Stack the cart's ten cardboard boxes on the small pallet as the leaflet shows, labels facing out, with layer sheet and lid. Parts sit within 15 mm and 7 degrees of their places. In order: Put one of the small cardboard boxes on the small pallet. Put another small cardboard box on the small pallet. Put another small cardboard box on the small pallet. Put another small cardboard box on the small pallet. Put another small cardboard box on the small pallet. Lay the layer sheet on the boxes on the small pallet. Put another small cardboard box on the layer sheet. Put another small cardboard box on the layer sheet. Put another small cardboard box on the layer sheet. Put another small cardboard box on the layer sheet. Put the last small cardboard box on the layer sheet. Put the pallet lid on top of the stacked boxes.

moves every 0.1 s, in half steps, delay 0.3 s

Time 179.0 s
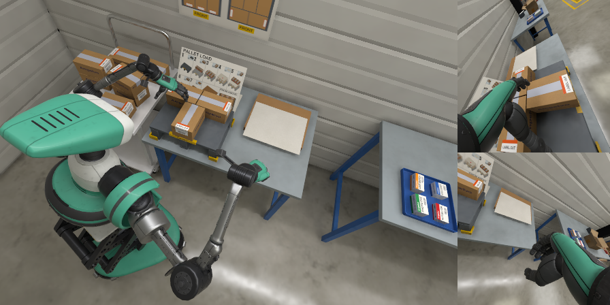C559 R538698341500600500571500571030t515524625i521570625m504570625r488570622l472572609e491696259 L450730459500600496400500501096t515528614i521378614m504378615r487377612l471381590e353723456

L431500547500480500500
L423502552502476501500
L415502559502474501500
L408500562499474502500
L407500564499474502500
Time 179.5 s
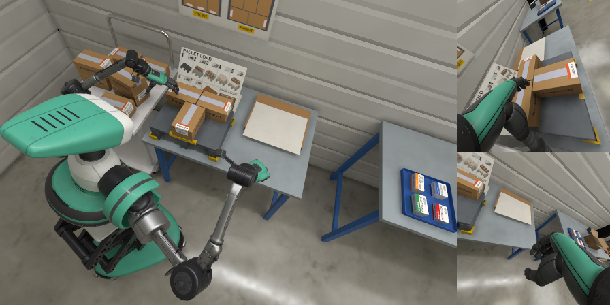C559 R538698341500600501571500571030t515524625i521570625m504570625r488570622l472572609e491696259 L435731469501600496401500486096t515528614i521378614m504378615r487377612l471381590e341722454

L407502564502472501500
L407502564502472501500
L408500562501474503500
L408500562502474501500
L408500562502472501500
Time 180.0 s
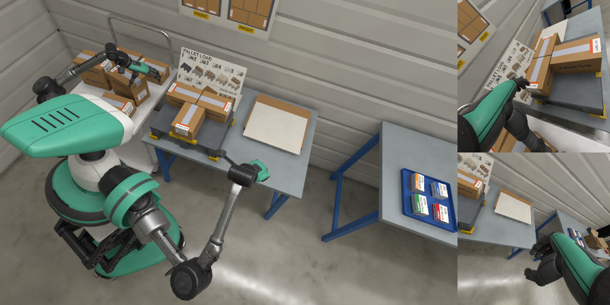C559 R538698341500600501571500571030t515524625i521570625m504570625r488570622l472572609e491696259 L411731486501600497408500462096t515528614i521378614m504378615r487377612l471381590e319714446

L408500562500472500500e464428458
L407500564500474500500
L407500564502474501500
L408502562501472503500
L408502562502472501500
